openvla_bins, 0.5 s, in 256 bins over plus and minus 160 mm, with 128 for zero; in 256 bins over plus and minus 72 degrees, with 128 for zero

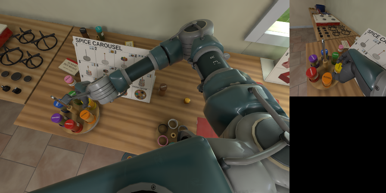R -274 22 578, -39 60 70, -57 -75 33, 21, tips 15 22 124, 15 72 125, 6 43 74, -10 40 66, -21 39 59. Base. Head -17 66. Camera 732, 0 -41 -91

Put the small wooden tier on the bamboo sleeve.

202 139 109 129 131 132 56 128 128 128 128 128 128 128 128 128 128 128 128 128 128 128 128 128 128 128 128
